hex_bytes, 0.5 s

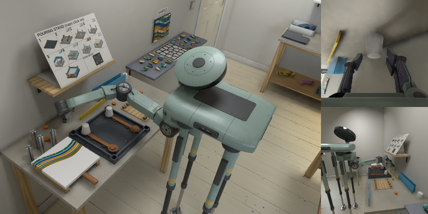R -472 1200 1385, -15 71 69, -98 0 -21, 64. Base. Camera 2085, 7 62 78, 99 -11 0

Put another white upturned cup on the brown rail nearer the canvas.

8BC8018BC800800800781800800800
